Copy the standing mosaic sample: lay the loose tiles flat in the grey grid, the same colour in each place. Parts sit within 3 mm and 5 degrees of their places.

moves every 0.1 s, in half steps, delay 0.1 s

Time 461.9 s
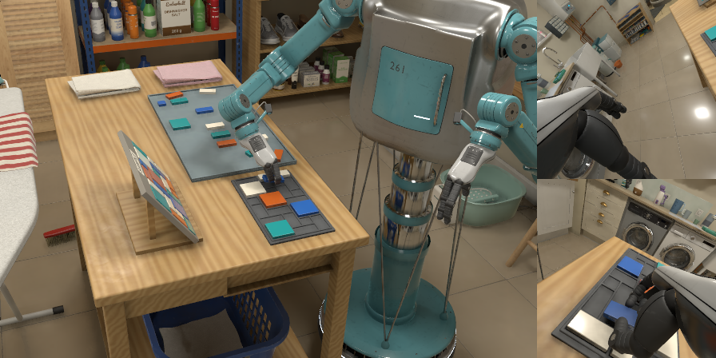C533 R512727602529595511537500407011t518528607i518564608m506544565e514679683 L610694529502600502562497578096t515512623i521394624m504394625e678689565

hold
R498502500501500494500
R498502500500500488500
R498504500498500480500
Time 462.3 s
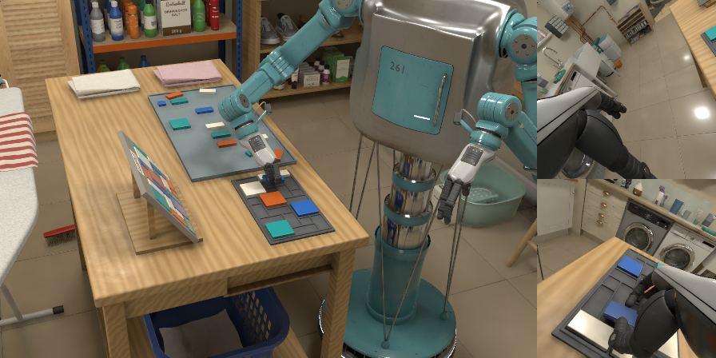C533 R512727602531594512536500407011t518528607i518564608m506544566e514679682 L610694529501600502562497578096t515512623i521394624m504394625e678689565

R498504500500498476500
R498504498500498480500
R498504498501500486500t500503499i501495498
R500506500501500492500t500502499
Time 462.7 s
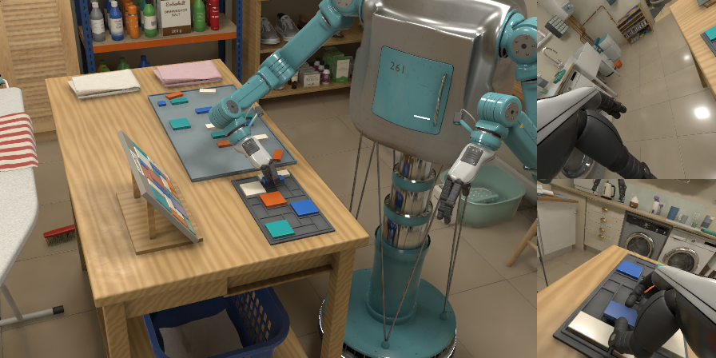C533 R512728602544589511537494407011t518528607i518564608m506544566e514680678 L610694529502600502562497578096t515512623i521394624m504394625e678689565

R500506502i500497499
R500504500t500501499i500499499
R500504500t500499500i500501500
Rt500498500i500502500
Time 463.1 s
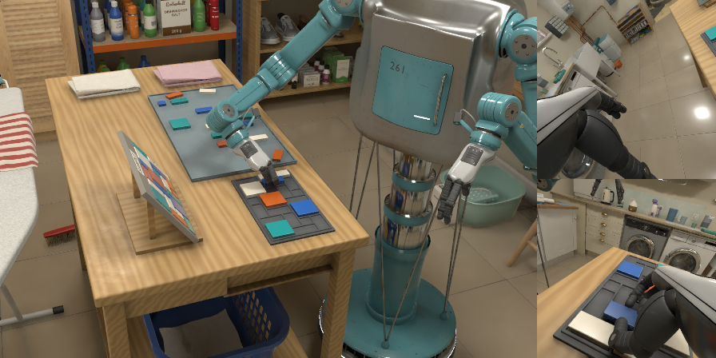C533 R512729602548587511536492407011t518528607i518564608m506544566e514680677 L610694529502600502562497578096t515512623i521394624m504394625e678689565

R500502500t500497500i500503500
Rt499499500m500499503
R500498500m500499505
R500488500m500500505
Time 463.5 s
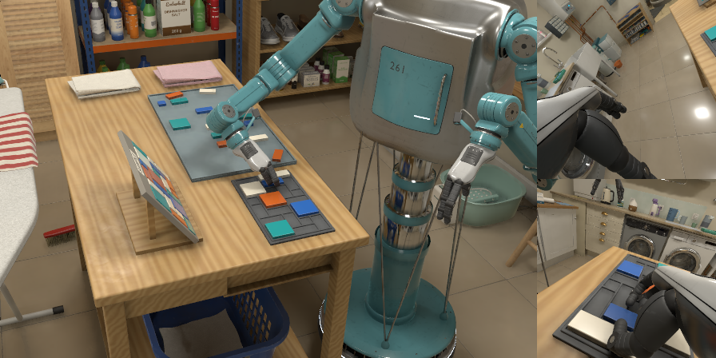C533 R512729602547587511536492407014t518526607i518567608m506544568e514680677 L610694529502600502562497578096t515512623i521394624m504394625e678689565

R498478502t499498500i499503500
R495472515500496502500t500496500i499504500m500500503
R488470533501492504500
R476472559499488508500m500500502
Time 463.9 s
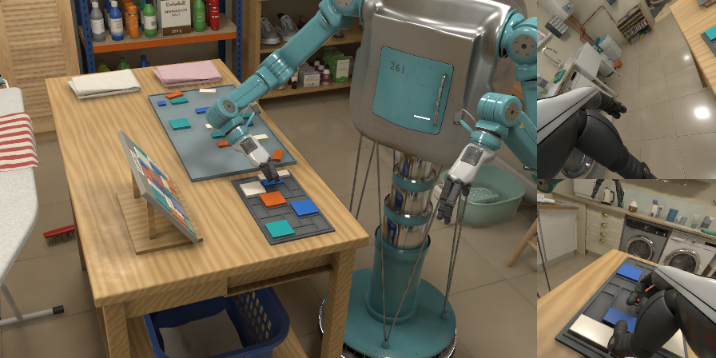C533 R511725603547588512537493408017t517524607i517570608m506544572e513679679 L610694529501600502562497578096t515512623i521394624m504394625e678689565

R466478583498484513500
R460490603497480517500
R457500610497478517500
R461508601499478514500
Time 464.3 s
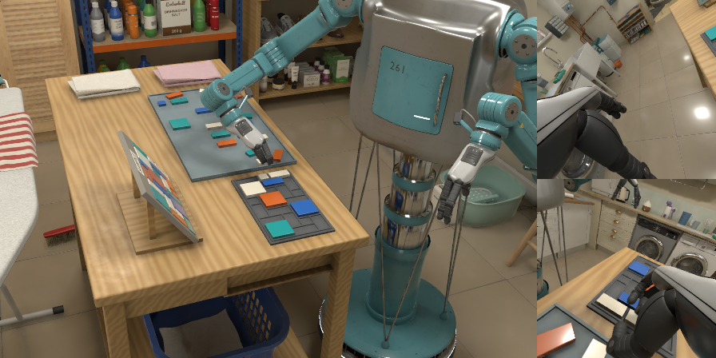C533 R504721619537592515548495412020t517522607i517571608m506544574e511673691 L610694529501600502562497578096t515512623i521394624m504394625e678689565

R466516583500482512500
R476522559499488508500
R484524537499492506500
R493516518
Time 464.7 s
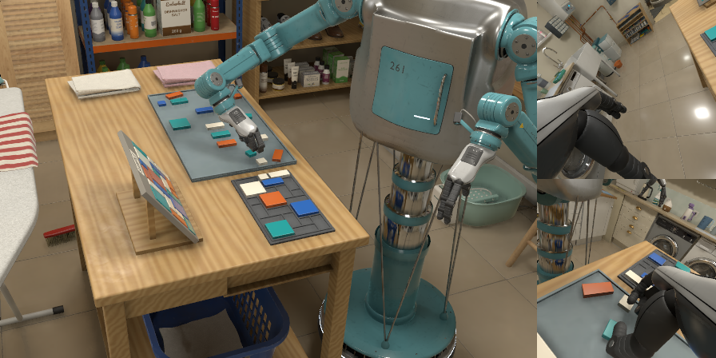C533 R497724637526595518559499419020t517522607i517571608m506544574e510667700 L610694529501600502562497578096t515512623i521394624m504394625e678689565

hold
hold
R500500500
hold
R500510500
